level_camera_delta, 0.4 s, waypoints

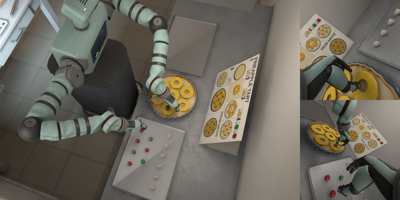R -173 1162 345, -1 100 0, 100 1 10, 44, tips 13 8 105, 20 63 106, 5 66 105. L 2 1244 471, 0 100 0, -86 0 51, 21, tips 14 -16 105, 13 -62 106, 6 -37 55. Base. Camera 1293, -9 92 39, 100 9 0

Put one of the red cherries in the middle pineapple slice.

R508574520500473499488t500509500i500497499m500494499 L517466577500495500502t499502500i500497500m499501505 B500500500
